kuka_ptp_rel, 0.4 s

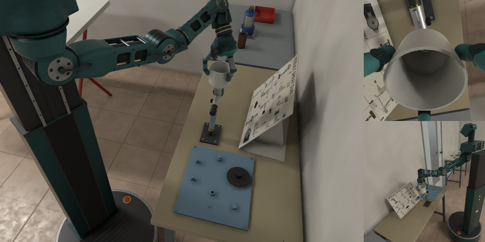R joints -86 70 42 -43 -113 -95, 188 570 1097, 0 0 -100, -96 27 0, 80, tips 0 -48 152, 43 25 152, -41 24 152. Torso joints 718. Base. Camera 718 -205 1735, -49 52 -70, 71 70 2

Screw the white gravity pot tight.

PTP_REL {A1 -0.04, A2 0.35, A3 -0.87, A4 0.00, A5 -0.29, A6 1.31}
GRIP(65.5)
SET_thumb({thumb_x 0.0, thumb_y -4.5, thumb_z 1.0})
SET_index({index_x 5.4, index_y 3.1, index_z 1.2})
SET_middle({middle_x -6.0, middle_y 2.6, middle_z 1.3})
